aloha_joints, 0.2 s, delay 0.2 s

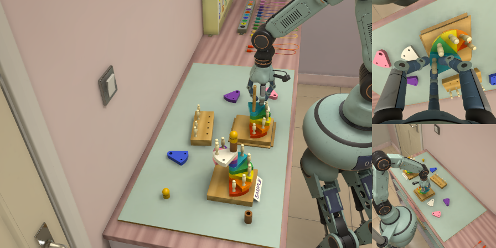R joints 126 18 123 12 46 -52, -250 -320 135, 1 0 -100, 10 -99 0, 22, tips 0 -19 147, 16 10 147, -16 9 147. Torso joints 205. Base. Camera 797 -948 978, -75 23 -62, 35 94 -7
[2.208, 0.319, 2.154, 0.215, 0.795, -0.899, 0.15, 0.000, -0.019, 0.147, 0.016, 0.010, 0.147, -0.016, 0.009, 0.147, 0.205, 0.000, 0.000, 0.000]

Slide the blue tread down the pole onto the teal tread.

[2.216, 0.274, 2.123, 0.199, 0.869, -0.886, 0.35, 0.000, -0.033, 0.147, 0.028, 0.017, 0.147, -0.028, 0.016, 0.147, 0.205, 0.000, 0.000, 0.000]
